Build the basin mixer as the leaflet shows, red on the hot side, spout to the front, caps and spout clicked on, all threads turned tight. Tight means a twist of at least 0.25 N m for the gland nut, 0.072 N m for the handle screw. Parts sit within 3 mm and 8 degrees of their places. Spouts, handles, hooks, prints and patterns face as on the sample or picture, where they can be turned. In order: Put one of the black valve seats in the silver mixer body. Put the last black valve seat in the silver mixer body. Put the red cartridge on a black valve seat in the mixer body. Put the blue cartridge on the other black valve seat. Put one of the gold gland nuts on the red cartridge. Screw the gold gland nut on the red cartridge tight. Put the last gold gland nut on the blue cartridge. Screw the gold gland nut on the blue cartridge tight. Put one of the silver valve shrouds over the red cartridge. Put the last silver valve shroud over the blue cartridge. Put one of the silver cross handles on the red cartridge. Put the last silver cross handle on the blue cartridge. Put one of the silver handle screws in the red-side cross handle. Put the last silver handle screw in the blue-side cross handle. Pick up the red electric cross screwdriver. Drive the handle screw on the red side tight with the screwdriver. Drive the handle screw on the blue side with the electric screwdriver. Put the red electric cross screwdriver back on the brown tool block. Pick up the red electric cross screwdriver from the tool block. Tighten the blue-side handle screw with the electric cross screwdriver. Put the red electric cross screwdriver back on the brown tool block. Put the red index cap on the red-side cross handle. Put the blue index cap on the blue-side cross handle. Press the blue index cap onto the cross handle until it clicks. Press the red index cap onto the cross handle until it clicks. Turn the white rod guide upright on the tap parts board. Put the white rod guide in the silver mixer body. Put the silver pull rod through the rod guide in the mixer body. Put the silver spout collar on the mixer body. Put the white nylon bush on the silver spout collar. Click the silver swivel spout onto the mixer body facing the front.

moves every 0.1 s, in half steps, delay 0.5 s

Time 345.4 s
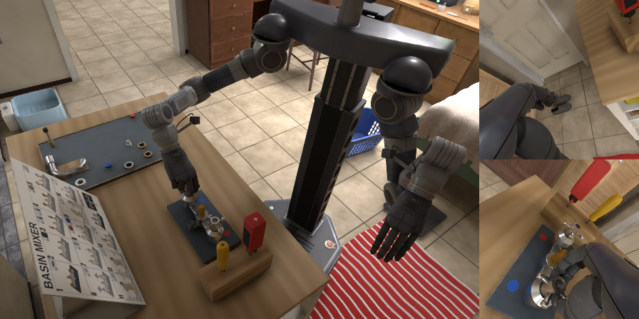C543 R467687413500600499556499417014t509534621i525564625m506561624r490543555l478542551e466659505 L596670361500600500564500577096t515512623i521394624m504394625r487393622l472396602e633686410

hold
R503500505
R502498502
R502496502502494500500
R502494502502488500500
R502492502500484500500
R503490503500484500500
R505490503500484500500
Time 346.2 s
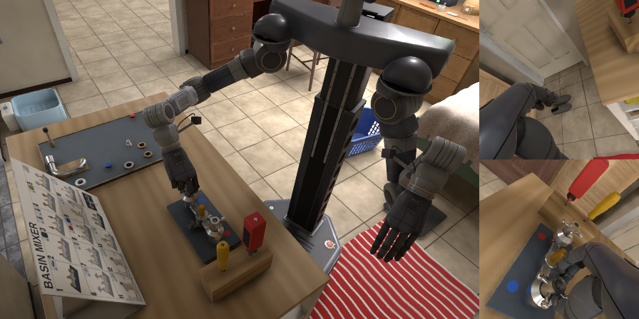C543 R467687413500600499554499416013t509534621i525564625m506561624r490543555l478542551e467659505 L596670361500600500564500577096t515512623i521394624m504394625r487393622l472396602e633686410

R505492503500484500500
hold
Rt503520493
R505492505
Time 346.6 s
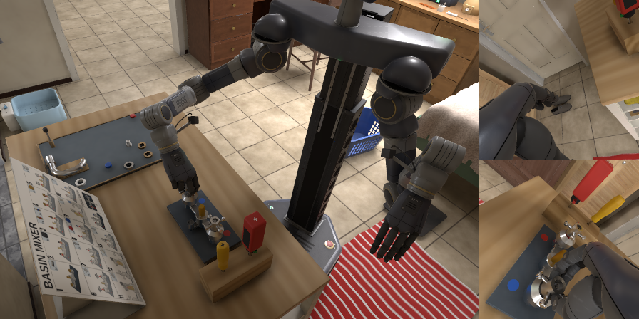C543 R467687413500600500561499421014t511534622i525565625m506560623r490543555l478542551e466657503 L596670361500600500564500577096t515512623i521394624m504394625r487393622l472396602e633686410

hold
hold
hold
hold
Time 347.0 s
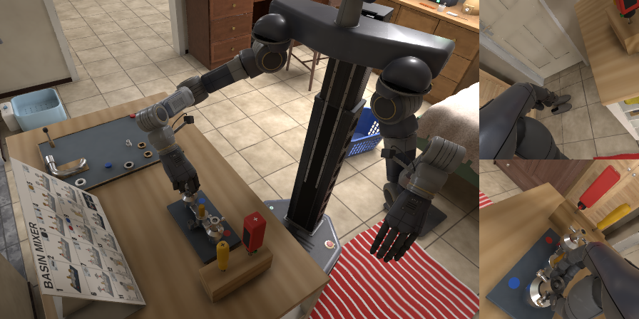C543 R467687412500600500567499426014t512534622i525565625m506559623r490543555l478542551e465657501 L596670361500600500564500577096t515512623i521394624m504394625r487393622l472396602e633686410

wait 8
Rt504518493i498486496m499489495
hold
hold
Rt506522492i497482495m500486494
hold
hold
R505498505t506526489i495480493m501489495
R505504505t506527488i495479493
R506506507t506528487i495478492m501489495e498496500
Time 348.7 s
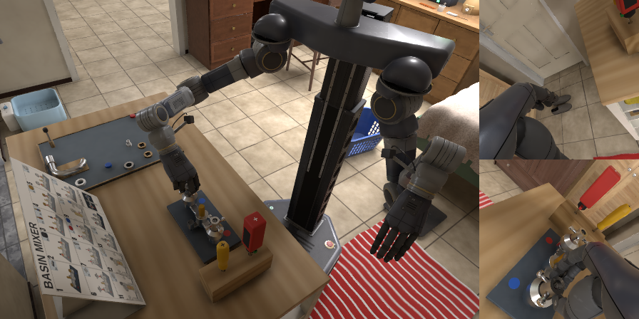C543 R467687412500600500567500426011t509535622i525564626m504558623r490543555l478542551e465656501 L596670361500600500564500577096t515512623i521394624m504394625r487393622l472396602e633686410

R506508507t506529487
R504506507502506500500i495477492m501489495
R504502507502514500500t506521492i496483494m501492496
R504502507502522500500t503507498i499494498m501497498
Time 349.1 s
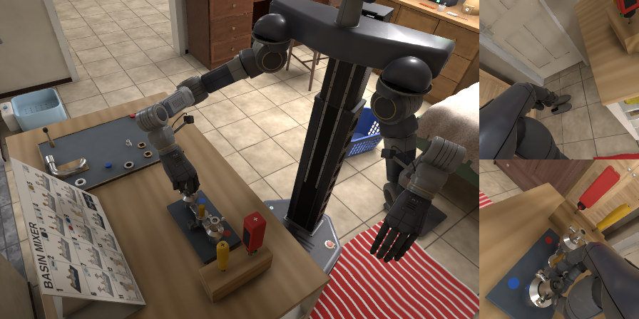C543 R467687412500600499567499426008t509535622i525564626m504553622r490543555l478542551e465657501 L596670361500600500564500577096t515512623i521394624m504394625r487393622l472396602e633686410

R504504507502526500500t502499501i500501500m500500499
R504502507502526500500t502497501i499502500m500501500
R504502507502526500500t502496500i499503500m499501500
R503502505500518500500t502496500i499504500m500502500
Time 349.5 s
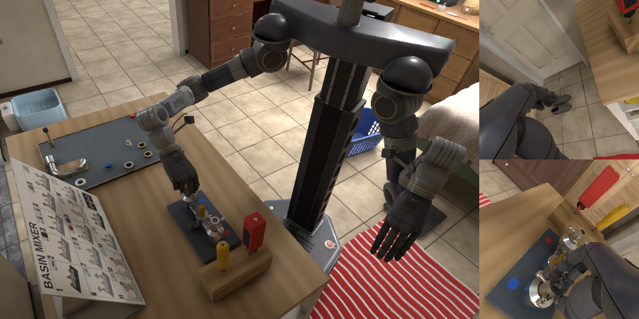C543 R467687412500600499565499424005t506537621i526563627m504552622r490543555l478542551e465656502 L596670361500600500564500577096t515512623i521394624m504394625r487393622l472396602e633686410

Rt504490501i500509499m500509500r500499502l500499501
Rt506480502i500517499m500521501r500496504l501497503
Rt506474502i498526498m503530501r500499505l501498505
Rt508467501i497530496m503530500r500499503
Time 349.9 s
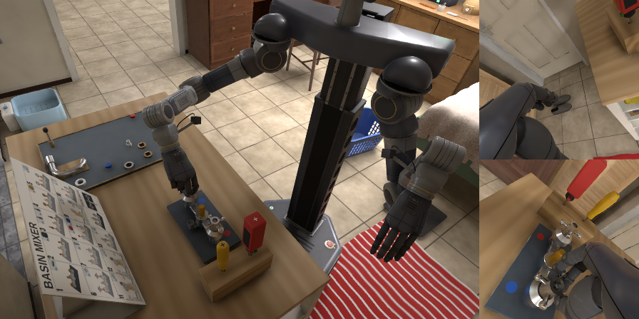C543 R467687413500600500552499414009t506536622i526564626m504555623r490543555l478542551e466658505 L596670362500600500564500577096t515512623i521394624m504394625r487393622l472396602e633686410

Rt511465500i496527496m503516500r500500506l500500502
Rt509477498i498505500m501505501l500500502
Rt501500500i500493503r500500504
R500494502t498509501i501490503r500500502l500500502 L502494502
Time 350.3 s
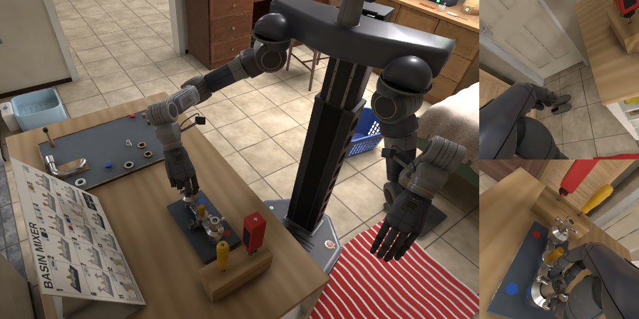C543 R467687413501600499545499411032t508526622i526574625m503572624r490541558l478540553e467660506 L596670362500600500564500577096t515512623i521394624m504394625r487393622l472396602e633686410

R500486500e496480499 L502484500e502486498
R502472500t498505501i500497501l500500502e496464499 L500472502e498472500
R502458502i500499500e498458498 L500460502e498462500
R503450503i500499500l501500501e497456497 L501450504e502454491
